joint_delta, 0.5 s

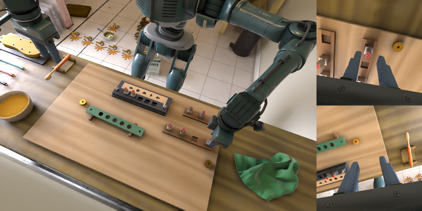R joints 109 26 -94 71 -75 99 -135, 543 -150 1085, 0 0 -100, 0 -100 0, 40. L joints 113 66 -121 89 99 -80 116, 469 422 936, -1 0 -100, 99 10 -1, 32. Torso joints 373. Base. Camera 774 316 1486, -50 -19 -84, -46 88 8

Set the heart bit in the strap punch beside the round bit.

R500500500500500500500500 L446500494503477560507500 B500500500
